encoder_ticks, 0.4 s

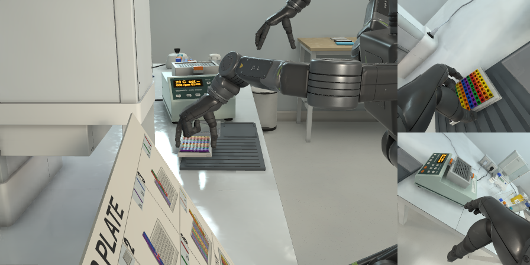R joints 41 131 -8 130 117 -56 31, 344 -343 1059, 0 0 -100, 100 0 0, 96, tips 15 -12 123, 21 106 124, 4 106 125, -13 107 122, -28 104 102. L joints 107 39 -98 98 62 -68 66, 600 150 877, 0 0 -100, -100 1 0, 52, tips 15 -2 125, 15 -94 126, 6 -45 63, -11 -42 56, -22 -42 51. Torso joints 186. Base. Camera 538 1297 1280, 5 -95 -31, -100 -4 -1
2518,3537,1959,3532,3382,1414,2398,96,15,-12,123,21,106,124,4,106,125,-13,107,122,-28,104,102,3261,2492,936,3164,2754,1273,2799,52,15,-2,125,15,-94,126,6,-45,63,-11,-42,56,-22,-42,51,186,0,0,2048

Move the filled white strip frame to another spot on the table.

2518,3537,1959,3532,3382,1414,2398,96,15,-12,123,21,106,124,4,106,125,-13,107,122,-28,104,102,3261,2491,936,3166,2753,1272,2801,52,15,-1,125,15,-94,126,6,-45,63,-11,-43,56,-22,-42,51,186,0,0,2048
